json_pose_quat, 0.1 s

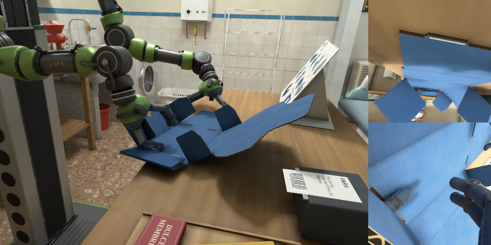R 498 -134 902, 56 48 -68, 21 70 68, 53, tips 0 -35 145, 12 35 146, -12 36 146. L 553 140 868, -11 -69 -72, 99 -13 -3, 126, tips 0 94 133, 12 -93 134, -12 -93 134. Base. Camera 714 -780 1206, -23 90 -37, 97 25 3
{"right": {"position": [0.498, -0.134, 0.902], "rotation": [0.236, 0.206, 0.892, 0.325], "gripper": 0.053, "thumb": [0.000, -0.035, 0.145], "index": [0.012, 0.035, 0.146], "middle": [-0.012, 0.036, 0.146]}, "left": {"position": [0.553, 0.140, 0.868], "rotation": [0.238, 0.693, 0.614, -0.293], "gripper": 0.126, "thumb": [0.000, 0.094, 0.133], "index": [0.012, -0.093, 0.134], "middle": [-0.012, -0.093, 0.134]}, "base": [0.000, 0.000, 0.000]}

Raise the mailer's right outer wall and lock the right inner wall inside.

{"right": {"position": [0.501, -0.164, 0.900], "rotation": [0.212, 0.291, 0.889, 0.284], "gripper": 0.064, "thumb": [0.000, -0.045, 0.146]}, "left": {"position": [0.551, 0.138, 0.862], "rotation": [0.230, 0.691, 0.618, -0.296], "thumb": [0.000, 0.094, 0.132], "middle": [-0.012, -0.094, 0.134]}}
